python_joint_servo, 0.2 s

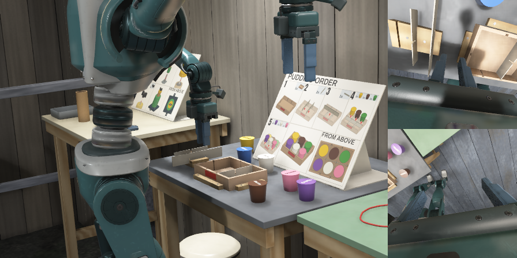R joints -11 114 21 122 -66 85 -142, 340 -339 1174, 0 0 -100, 0 -100 0, 110. L joints 75 76 -115 130 -121 63 -100, 273 297 890, 0 -1 -100, 30 -95 1, 24. Torso joints 500. Base. Camera -132 -1571 1367, 19 96 -22, 98 -21 -6
right.servo_j([-0.192, 1.983, 0.371, 2.138, -1.144, 1.484, -2.477])
right.gripper.move(0.110)
left.servo_j([1.302, 1.324, -2.012, 2.274, -2.116, 1.096, -1.737])
left.gripper.move(0.024)
torso.move(0.500)
base.move(0.000, 0.000, 0.000)

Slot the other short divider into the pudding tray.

right.servo_j([-0.193, 1.984, 0.371, 2.138, -1.144, 1.483, -2.477])
left.servo_j([1.293, 1.497, -2.019, 2.258, -2.094, 1.044, -1.926])
